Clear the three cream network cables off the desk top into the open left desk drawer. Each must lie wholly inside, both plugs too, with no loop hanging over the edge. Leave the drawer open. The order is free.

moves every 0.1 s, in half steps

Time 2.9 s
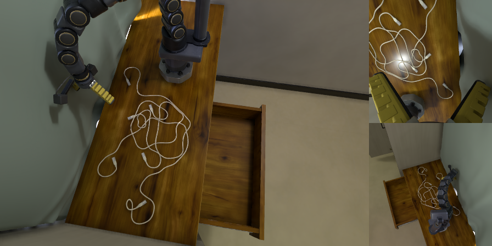C569 R428641332501599486409506541088e466569359

hold
hold
hold
hold
hold
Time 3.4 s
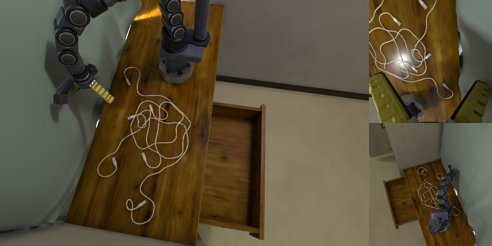C569 R428641332501599486409506541088e466569359

hold
hold
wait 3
R525516498499502503497
R551534496498504507491
R572544495499504509500
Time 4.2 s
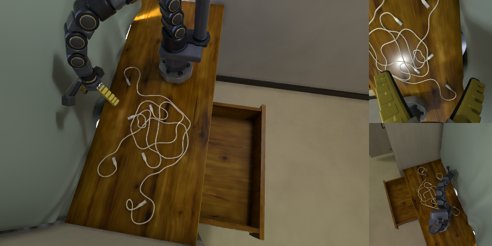C569 R432644332499599486409505542082e472571358

R583552496499504511494
R589554494501502510500
R589554494501500510494
R589556496501500510500
R587558496501500508493
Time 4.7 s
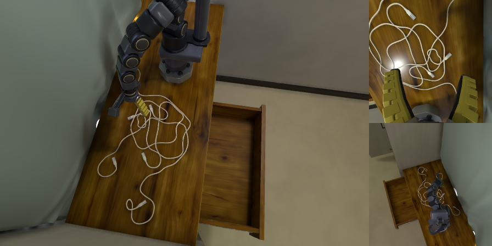C569 R457660331488598486410496544070e495578356

R586562493498498507500
R583566496498496507493
R578568495496494508500
R572570495496494506500e518530471
R550552498496494501500e491518472
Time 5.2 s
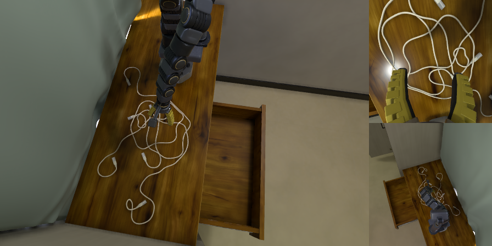C569 R478676329483597483409491541059e506587351

R525532500498496501500
R516520499498498501500
R516520499496498501500e425502478
R516522499496496501500
R518522498
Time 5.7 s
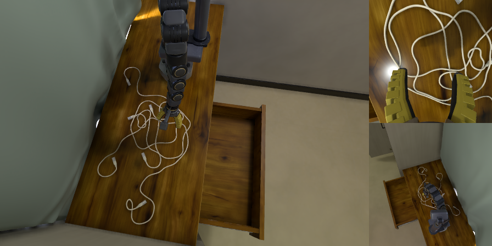C569 R485686329483596480408491538059e493589345

R516520499497498499500
R520526498496496499500e480530485
R528548497493494498500e476558478
R539566498491492497500e468586475
R538566500490490495500e465588482
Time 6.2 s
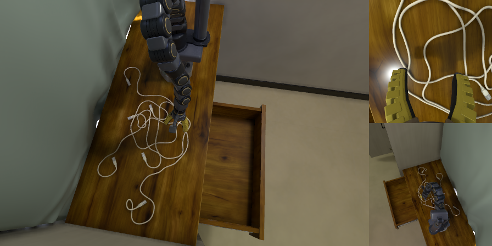C569 R492697328485595474406494534059e485603340

R530554501491490492500e465576490
R516530499493492492500e474546498
R506512500
hold
hold
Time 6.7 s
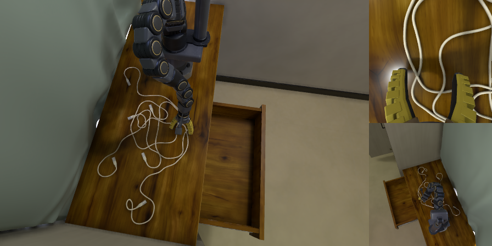C569 R496705328491595469404500529059e480614339

hold
R499502503
R497506503498502501500
R497510503
R499510503
R500510500
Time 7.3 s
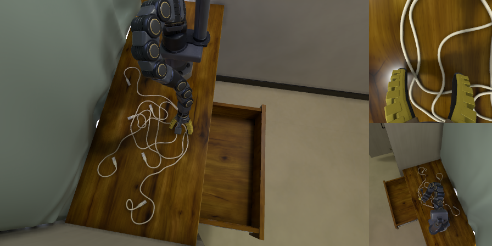C569 R496706329490594468405500530059e479616339

R500512500
R500512500
R501512502
R501512502
R500500500
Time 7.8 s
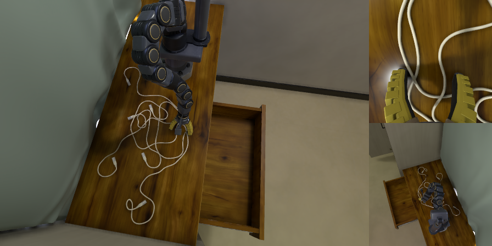C569 R496709329490594468405500530060e478619339

R500500500500500500496
hold
hold
R501500502502500499490
R501500502502500499490
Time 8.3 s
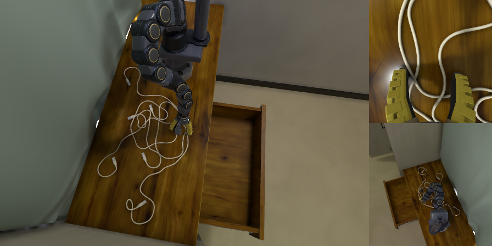C569 R496709329490594468405500530054e478619339

R500502500500500500460
R502502499500498500460
R502504499500498500460
R500506500500500500500
hold
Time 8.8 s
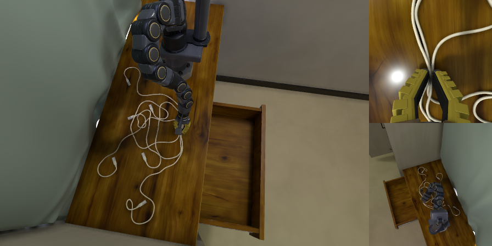C569 R496708329490594468405500530003e478618339

hold
R503484489496500501500
R504460475491500503500
R507440464487500504500
R509426457483500506500e528432514
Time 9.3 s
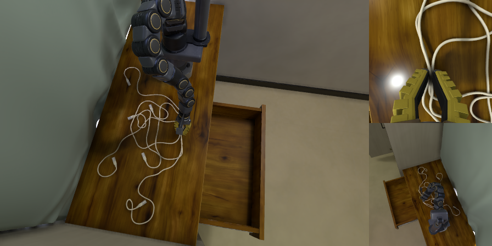C569 R496702325489593464405500530003e480611340

R509422457483500506500e531430517
R508422455483500506500e528432520
R509424457481500506500e528438520
R509426457481500506500
R508440466487500504500
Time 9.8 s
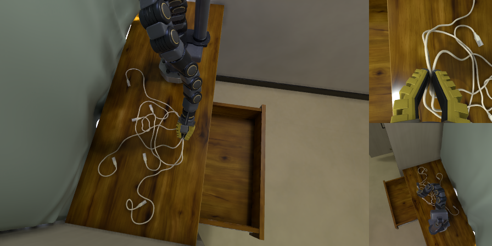C569 R499679312484584448405500530003e488593345

R504458475491500503500
R502480487
hold
R500498500
hold
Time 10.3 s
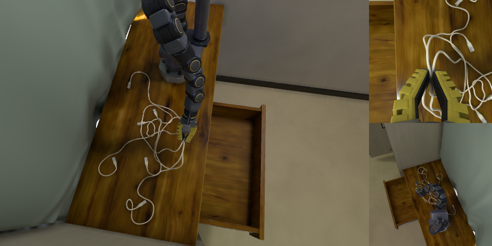C569 R500674309482581445405500530003e490589347

R500500500
hold
R502496499498502501500
R504470494497506499500
R509442489497510497500
R513418483493510498500e526436535
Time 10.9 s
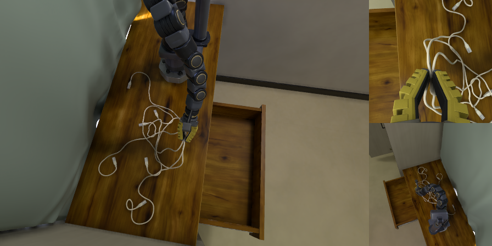C569 R501667308481581444406501534003e491584350

R519404481492508501500e522434541
R520394477490506501500e505440540
R518396477489504499500e493450536
R518396479490502501500e490456533
R518396479491500503500e490462528
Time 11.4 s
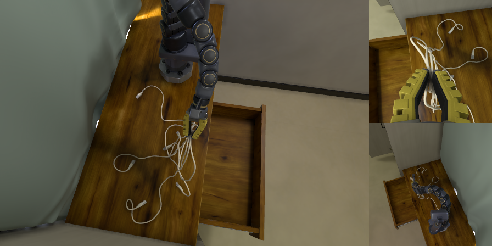C569 R506639302478575438408504538003e493569360

R519398481489496504500e494464527
R518396479487494504500
R522398482487490504500
R523394482487488506500
R526396483488484508500
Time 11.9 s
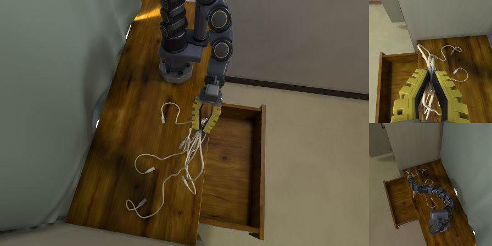C569 R512610297480567429405505531003e492560367

R527396485486482509500
R530398488486482509500
R530396488487480506500
R532398489487480506500
R533398491487480506500
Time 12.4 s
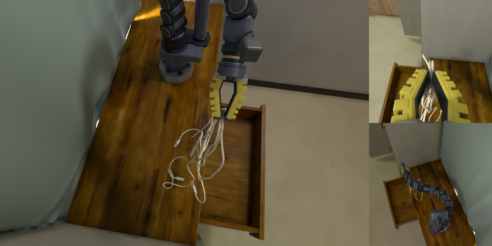C569 R519582294489557419401500513003e493552371

R535398493487482506500
R537400492487484504500
R545410489488484502500
R554428486488486502500
R563474481490488501500
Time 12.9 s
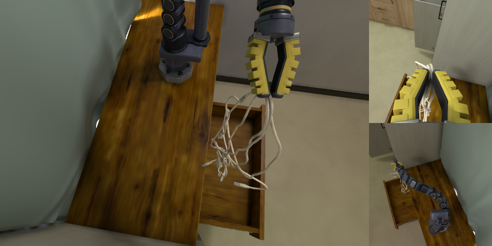C569 R531557291501547412400498498002e503548371

R568524476493490498500
R563566473494494496500
R553584474496496495500
R541596478499496496500
R534600480501498496500
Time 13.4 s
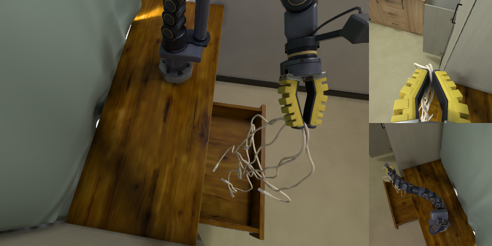C569 R547574284507544410400500492002e511555365

R522602482
R512606485504500499500e520530479
R504606488506500498500
R498606488506500498500
R499608490508498499500
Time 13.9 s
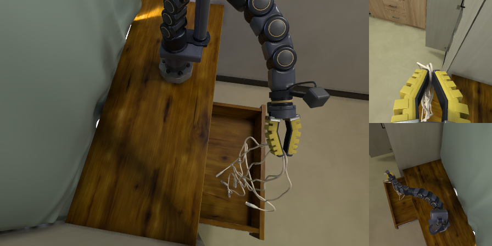C569 R551603280509546412400502491002e516564359

R497606492509498501500
R498606494508496504500
R496606495508494504500
R500606500508492504500
R501608502509490503500
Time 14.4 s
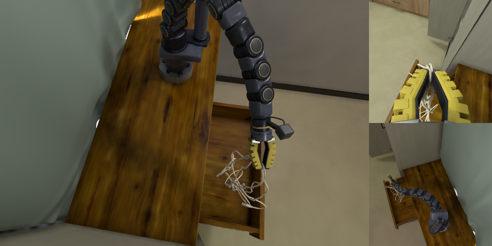C569 R550629278511553416401500487002e521576350

R501606502509488503500
R500604506508486504500
R505606515508482506500
R509604522510480505500
R514600529511476507500
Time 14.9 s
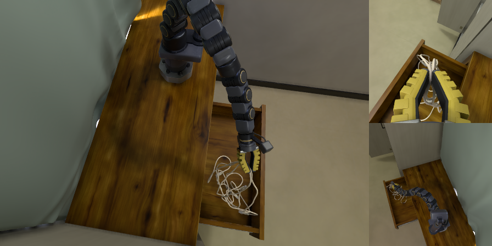C569 R551659281519560423403498474002e518594340

R516600535511474507500e497564478
R518594541511472507500
R520592548509468510500
R524590553509466510500
R526586554509466510500
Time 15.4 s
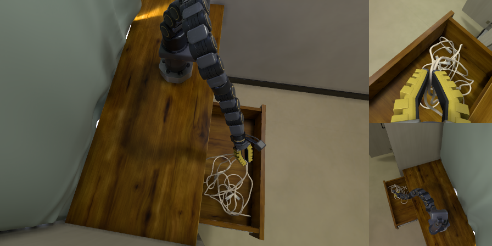C569 R556686292533569436414494449002e517612336

R525588557509464510500
R524586560509464508500
R520584561507466508500e517560507
R521578563503468509500e532554506
R520570561501470508500
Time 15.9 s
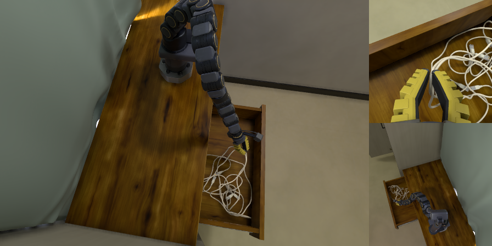C569 R563712309545578456438492422002e522629337

R516562556500474506500
R514558554498476507500
R514556554496476508500
R512554555496476508500
R510552556496476506500
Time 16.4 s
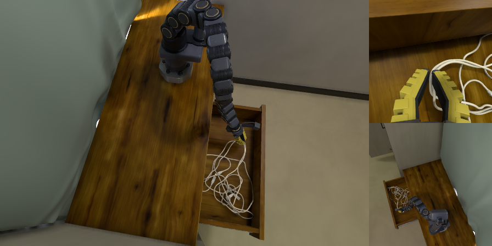C569 R567728324549580465459486410002e531641341

R511544551496478506500
R507536542493482504500
R505518522494490502500
R500506506
hold
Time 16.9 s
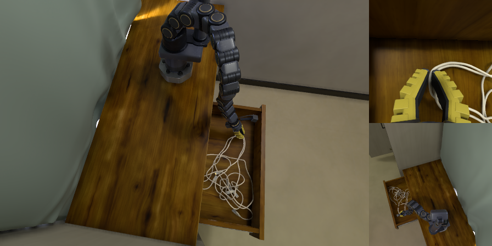C569 R569736333551580469472481406002e537648345

hold
hold
hold
hold
hold
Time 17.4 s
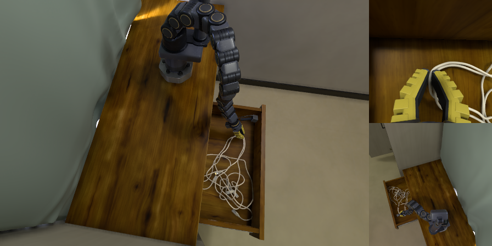C569 R569736333551580469472481406002e537648345

hold
hold
hold
hold
hold
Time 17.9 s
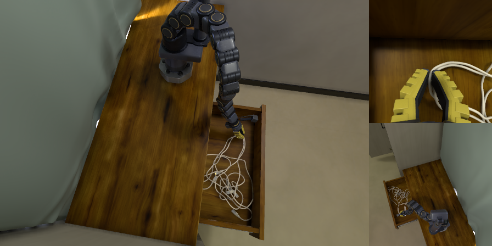C569 R569736333551580469472481406002e537648345

hold
hold
hold
hold
hold
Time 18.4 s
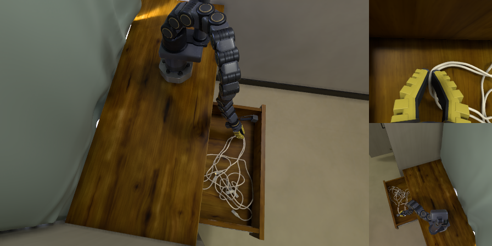C569 R569736333551580469472481406002e537648345

hold
R500500500500498500530
hold
hold
hold
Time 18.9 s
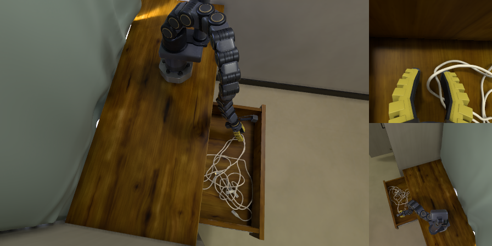C569 R569736333551580469472481406032e537648344

R501500502500500500508
hold
R500494500
R499470498502502499500
R499442498
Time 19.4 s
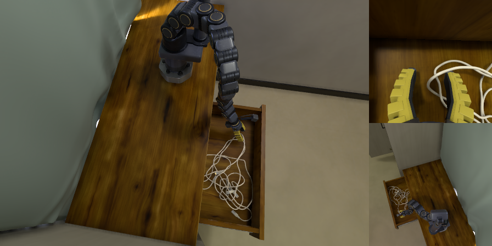C569 R569735333551580469472482406042e535645344

R501416497503502497500
R500404500504504494504
R496398495504508494500
R492398494506510494511
R491400490506512494500
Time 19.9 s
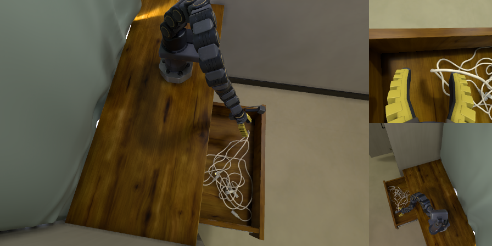C569 R568707332553579469466487407058e522624340

R489400491509514495511
R484402489511518494500
R482402489513520494512e474402523
R481404487513522496500
R480408485514522498506
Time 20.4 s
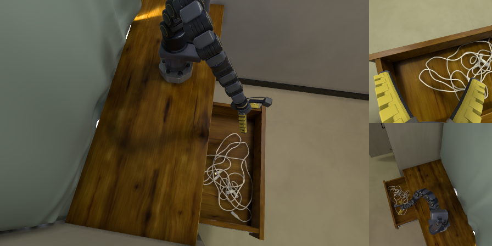C569 R563680330551580468449498414083e514597346

R485426486515518501500
R491448490514512504500
R494474496
R498494501503502501500
hold
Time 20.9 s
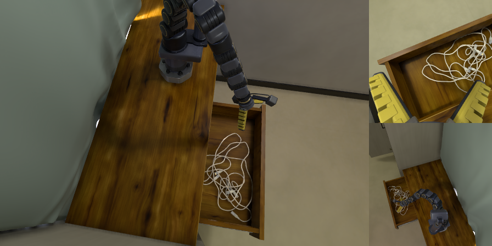C569 R560668328547583471441505419088e514584351

hold
hold
hold
hold
hold
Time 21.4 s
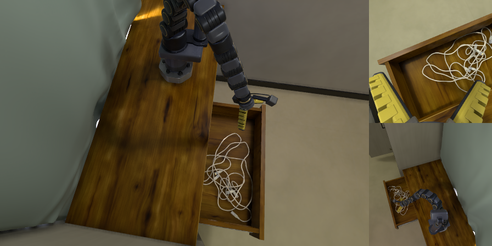C569 R561668328547583471441505419088e514584352

hold
hold
hold
hold
hold
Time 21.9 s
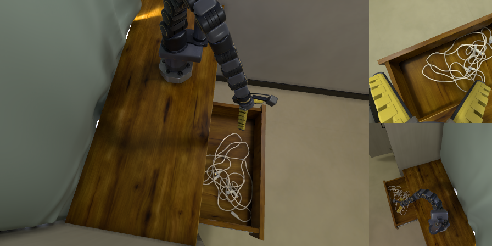C569 R561668328547583471441505419088e514584352

done
